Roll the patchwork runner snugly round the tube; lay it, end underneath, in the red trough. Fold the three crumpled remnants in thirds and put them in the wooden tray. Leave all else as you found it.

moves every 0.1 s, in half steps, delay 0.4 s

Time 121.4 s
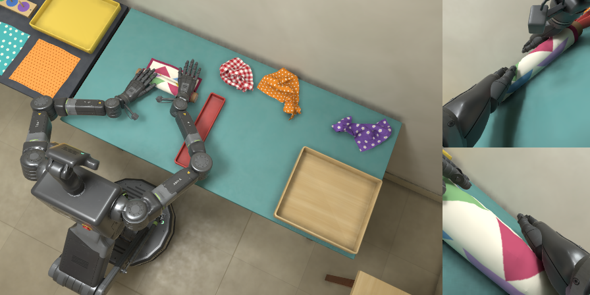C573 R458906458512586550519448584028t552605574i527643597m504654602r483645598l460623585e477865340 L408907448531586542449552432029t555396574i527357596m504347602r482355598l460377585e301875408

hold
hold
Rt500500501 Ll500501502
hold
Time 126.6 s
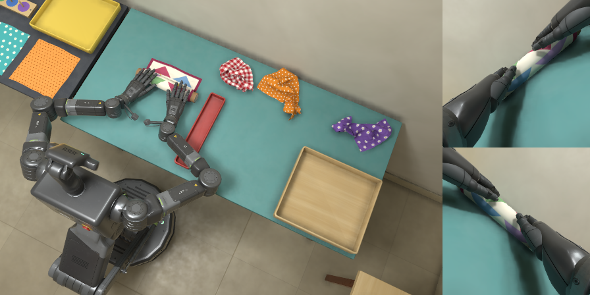C573 R445907430511586550519449584030t555604574i527643597m504654602r483645598l460623585e486870324 L408908448531585542448552432029t555396574i527357597m504347602r482355598l460376584e301875408

Ll501504505
R499500497 L501502498
R500502500
R500502500501500498500 L503502499
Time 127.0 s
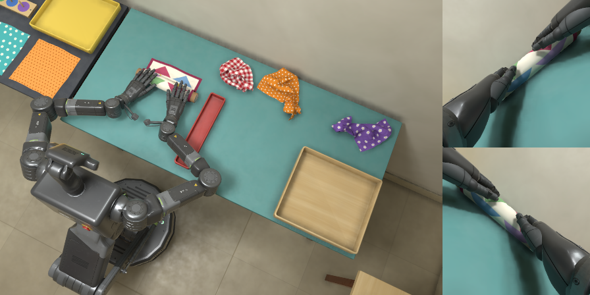C573 R445907430511586550519449584030t555604574i527643597m504654602r483645598l460623585e486870324 L408908448531585542448552432029t555396574i527357597m504347602r482355598l460377584e301875408

R502502501 L503502499496500500500
R501502503 L504502502
R503500506 L504502505
R505500512 L507502508
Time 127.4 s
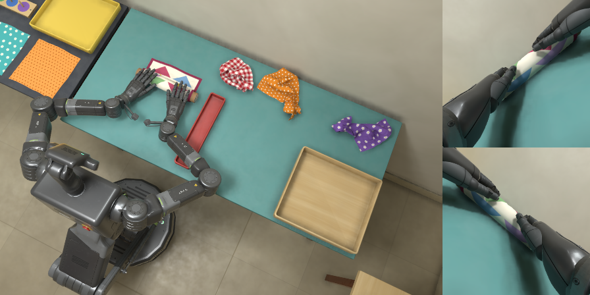C573 R445908430511586550519449584030t555604574i527643597m504654602r483645598l460623585e486870324 L408908448531585542448552432029t555396574i527357597m504347602r482355598l460377585e301875408

R507500513l501499501 L508502511l501504505
R506498514 L509502514l501504505
R506498514l501499502 L509502514498500499500
R506498514 L509502514
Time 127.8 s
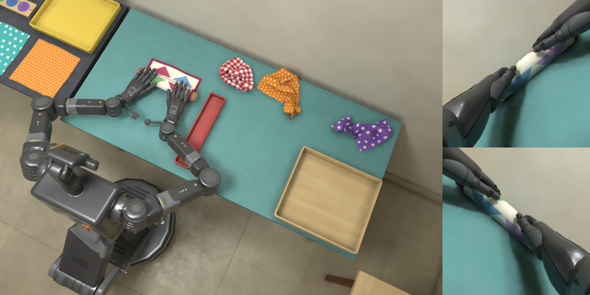C573 R446908431512586550519448583030t555604574i527643597m504654602r483645598l460623584e485871324 L409908449531586541448552432029t555396574i527357597m504347602r482355598l460377585e301875408

R508498515 L507502513
R508500515 L507502513l501503503
R506500514 L509502514l501502502
R507500513 L509502514
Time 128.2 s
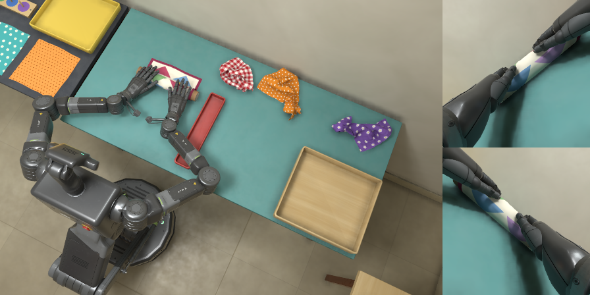C573 R447908434512586550519448584030t555604574i527643597m504654602r483645598l460623585e484871326 L410908452531586541449552431029t555396574i527357597m504347602r482355598l460378586e303875409

R506500514 L509500514l500501501
R508500515 L507500513t501500500
R508500515 L508502515l500500499
R509502514t501499502 L508502515t501501501l500499499
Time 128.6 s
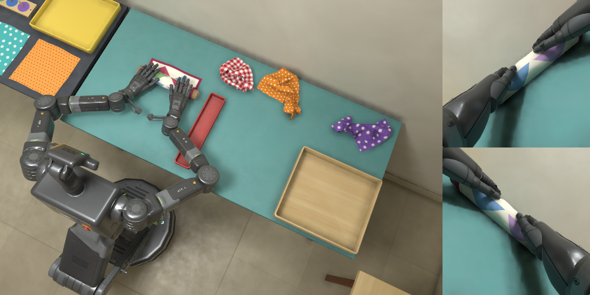C573 R449908437512586550519448583030t555604574i527643597m504654602r483645598l460623585e484871327 L412908455531586541449551431029t555396574i527357597m504347602r482355598l461379588e305874409

R508502515l499500499 L508502515l500498498
R508502515 L508502515t501502502
R508502515 L508502515t501502503l500499499
R508502515t501498503 L508502515t502502503
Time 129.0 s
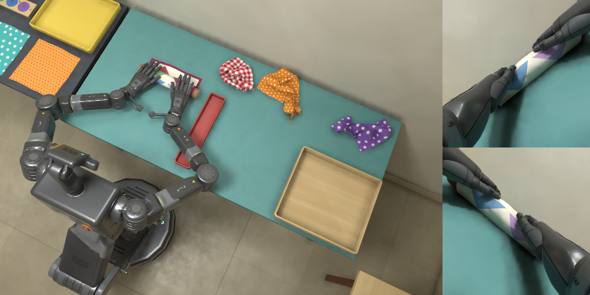C573 R450908441511585551519448583029t555605573i527643597m504654602r483645598l461622586e483870329 L413908458532586541449551431028t555395573i527357597m504347602r482355598l461380588e307874410

R509502514 L508504515
R509504514 L508504515t501502503
R508504515t502497503 L508504515t501503503
R508504515t502497503 L508504515t502503504
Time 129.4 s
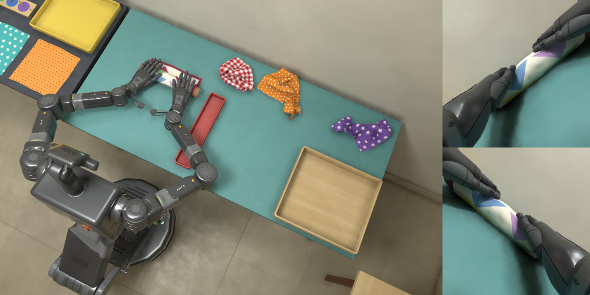C573 R452908444511585551519448583029t555605573i527643597m504654602r483645598l460622585e482870331 L415907461532586540449552431028t555395573i527357597m504347602r482355598l461378586e309874410

R508504515 L508504515t502503504
R509504514 L506506514
R507502513 L506506514
R506504514t502498503 L508506515
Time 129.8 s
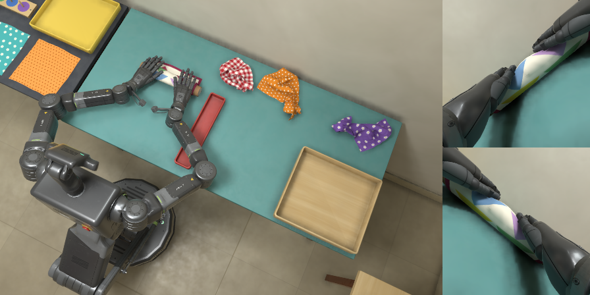C573 R453907447511585551519448583029t555605574i527643597m504654602r483645598l460622585e481870332 L416907464532586540449552431028t555395573i527357597m504347602r482355598l461377586e311873410

R506504514 L507504517
R508504515 L507506517
R509504516 L506506514
R508502515 L508506515
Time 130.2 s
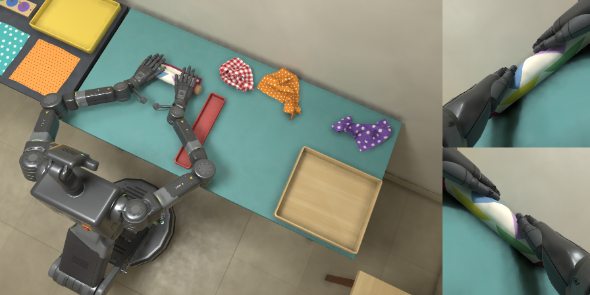C573 R455907450511585551519448583030t556604574i527643597m504654602r483645598l460622585e480869334 L418907467533585540449552431029t556396574i527357597m504347602r482355598l461377586e313873411

R509502514 L508504515
R509502514t500499501 L506504514t500502502
R509502514 L506504514
R506502514 L506504514
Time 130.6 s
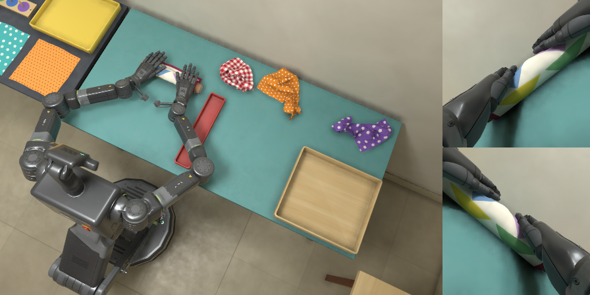C573 R456906453511585551519448583030t557603575i527643597m504654602r483645598l460622585e478868336 L419906471532586540449551431029t556396575i527357597m504347602r482355598l461377586e315872411

R506502514t501499501 L509502514t502501501
R506500514 L509502514
R506500514 L509502514
R508500515t501500500 L508502515
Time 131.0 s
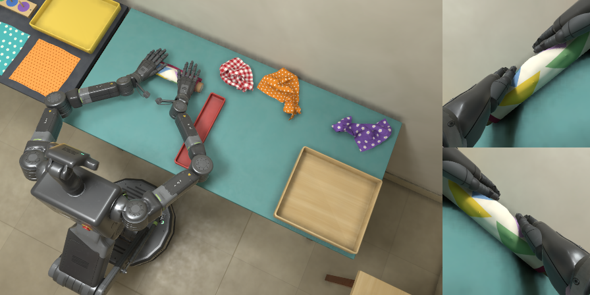C573 R458906456511586551519448583030t556603575i527643597m504654602r483645598l460622585e477868338 L421906474532586540449551431030t554397575i527357597m504347602r482355598l461377586e318871412

R506500514 L508502515t501500500
R506500514 L506502514
R509500514 L507502513
R507500513t501500500 L505502512t499500500
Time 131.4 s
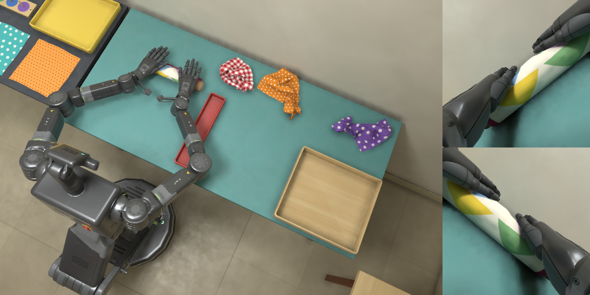C573 R459906460511586550519448583031t555603575i527643597m504654602r483645598l460622585e475867340 L422906477532586540449551431030t556397576i527357597m504347602r482355598l461377586e320870412

R506500510 L505502512
R504500509t499500500 L504502509t499500500
Rt497501500 L503502506
R504502502
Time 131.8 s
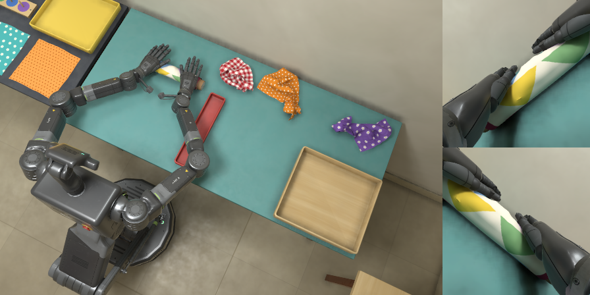C573 R460906463511586550519448584030t557603575i527643597m504654602r483645598l460622585e473866343 L424906480531586540449551431030t557397575i527357597m504347602r482355598l461377586e323869412

Rt499501500 Lt501500500
L501504498
Lt501500499
Rt501500500
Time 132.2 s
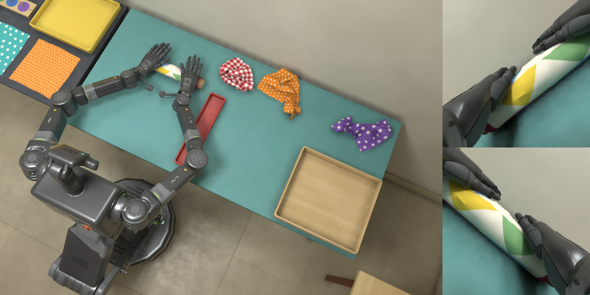C573 R461906464512586550519448583030t556604575i527643597m504654602r483645598l460622585e472866344 L424906482532586540449551431029t555396575i527357597m504347602r482355598l461377586e325869412

R503500499t499501500
R504500502 L501502503
R503502506t501500500 L503502506
R506500510t499501500 L507502508
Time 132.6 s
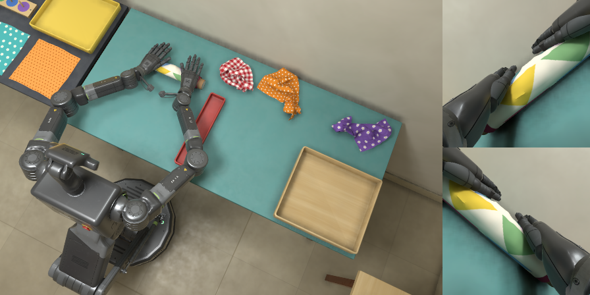C573 R461906465511586550519448583030t557603574i527643597m504654602r483645598l460622585e472866344 L425906482532586540449551431029t555396574i527357597m504347602r482355598l461377586e326869412

R508500511t498501500 L507502508
R505500512t500499500 L508502511
R507500513t499500500 L507502513
R505502512 L507502513
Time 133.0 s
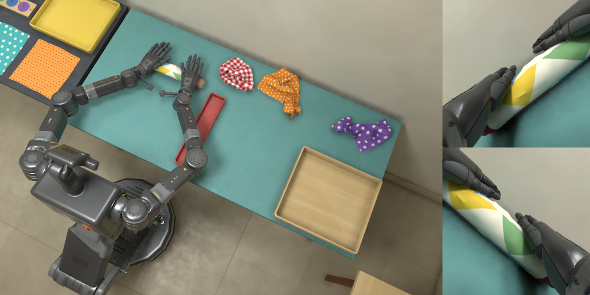C573 R462906465511586550519448583030t557604574i527643597m504654602r483645598l460622585e472866345 L425906483531586540449551431029t555396574i527357597m504347602r482355598l461377586e326868412

R505502512t500500501 L508502511t501501500
R503502511 L506502510
R505500512 L506502510t501501501
R508500511 L508502511t499500501
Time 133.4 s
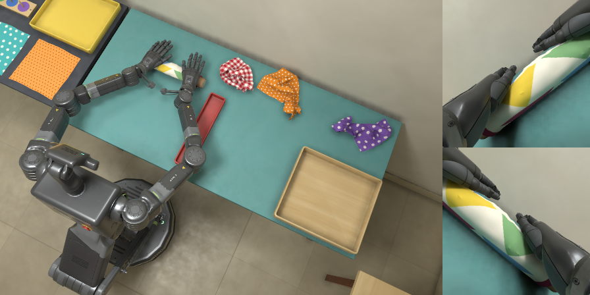C573 R463905468511586550519448583030t555604574i527643597m504654602r483645598l460622585e470865347 L426906486532586540449551431029t555396574i527357597m504347602r482355598l461377586e329868412

R507500513t501500499 L508502511t497499501
R507500513 L508502511t497499500
R508500511t500500499 L506500510
R505500512 L505500512t499500500
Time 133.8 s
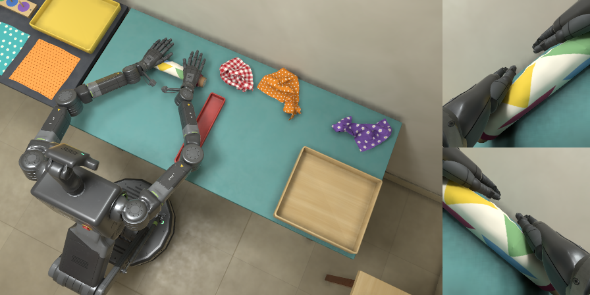C573 R464905471511586550519449584030t556604575i527643597m504654602r483645598l460622585e468864349 L427905488532586540449551431029t555397574i527357597m504347602r482355598l461377586e332866412

R505500512 L505500512t499500500
R505500512 L507500513
R503500511t501500501 L507500513t499499500
R503500511 L507500513t501500500
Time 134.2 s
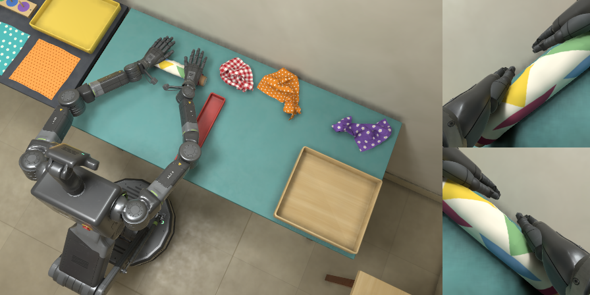C573 R465905473511586550519449584030t555604574i527643597m504654602r483645598l460622585e465863351 L429905491531586540449551431028t552395574i527357597m504347602r482355598l461377586e335865412

R503498511 L506500510t499500500
R506498510 L504500509t500501500
R504500509 L502502508
R502500505 L502500505t499499500
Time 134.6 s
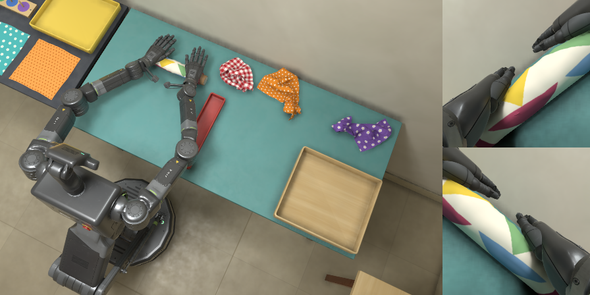C573 R467905476511586550519449584030t555604574i527643597m504654602r483645598l460622585e462862354 L430905493531586540449551431028t551395574i527357597m504347602r482355598l461377586e339864411

L502500501
hold
Lt501501500
R499498497 Lt502501500
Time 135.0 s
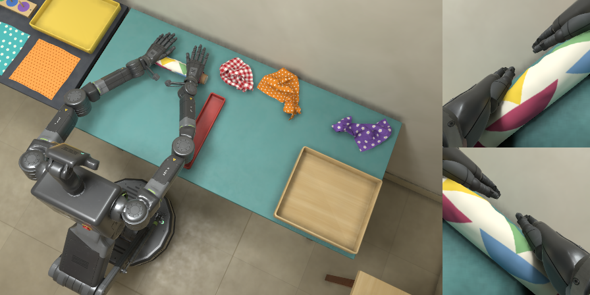C573 R467905478511586550519449584030t556604575i527643597m504654602r483645598l460622585e459861356 L431905496531586540449551431028t550395574i527357597m504347602r482355598l461377586e343863411

hold
Lt500499500
hold
Lt500500499
R499496497 L498498499t498500500
R499494497 L498496499t500501500
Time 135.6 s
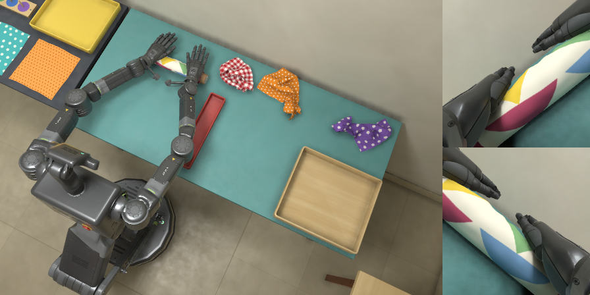C573 R468905478511586550519449584030t556604575i527643597m504654602r483645598l460622585e458860357 L431905496531586540449551431028t551395574i527357597m504347602r482355598l461377586e344862410

R499492497 L499492497t503501500
R499490497 L499490497t502501500
R497488496 L497488496t501500500
R498484495 L498486495t502500500
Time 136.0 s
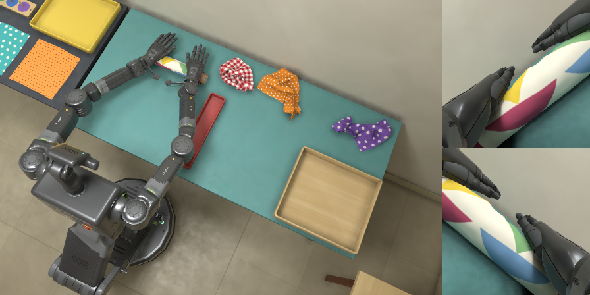C573 R468905478512586550519449584030t556604575i527643597m504654602r483645598l460622585e458860357 L431905496531586540449551431027t550394574i527357597m504347602r482355598l461377586e344862410

R498482492 L497482494
R498478492 L498478492t503501500
R496478491 L496476491
R495478493 L496478491
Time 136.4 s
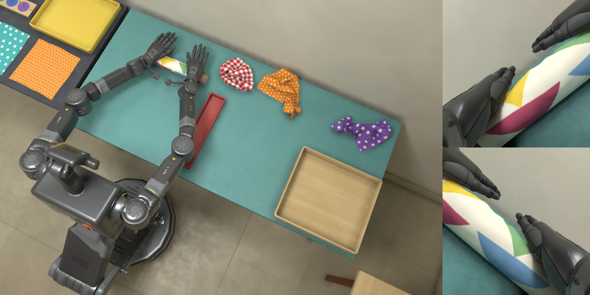C573 R468904479512586550519448584030t556604575i527643597m504654602r483645598l460622585e458860357 L431904496531586540448551431028t552395574i527357597m504347602r482355598l461377586e343862411

R498480492 L495480493
R497484494 L497484494
R497488494 L498488495
hold
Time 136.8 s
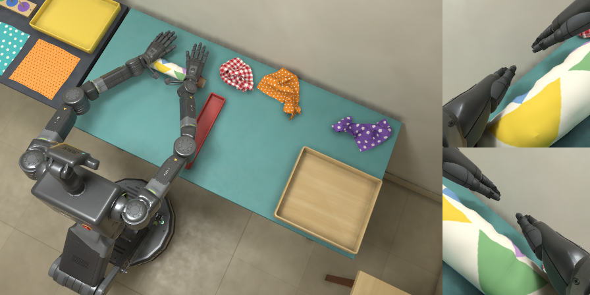C573 R467900478512586550519448583030t556604575i527643597m504654602r483645598l460622585e461859355 L431901495531586540449551431029t555396574i527357597m504347602r482355598l461377586e341861412

hold
hold
hold
hold
